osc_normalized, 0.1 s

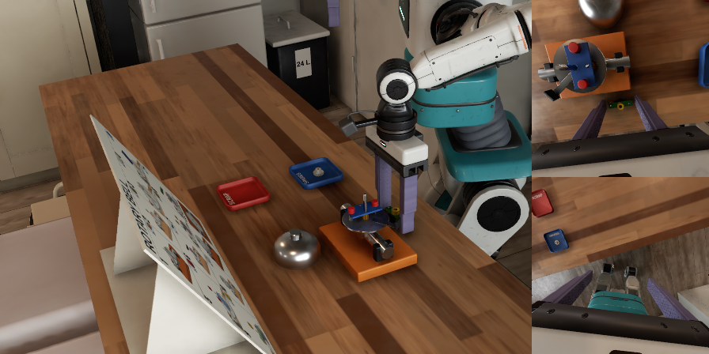R 304 19 1166, 0 0 -100, 0 -100 0, 128. L 211 503 931, 0 0 -100, 43 -90 0, 66. Base. Camera 310 1528 1616, 11 -86 -50, -99 -7 -9

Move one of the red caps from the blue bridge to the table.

[0.000, 0.000, 0.000, 0.000, 0.000, 0.000, -1.00, 0.001, -0.001, 0.085, 0.000, 0.000, 0.000, -0.03, 0.000, 0.000, 0.000]
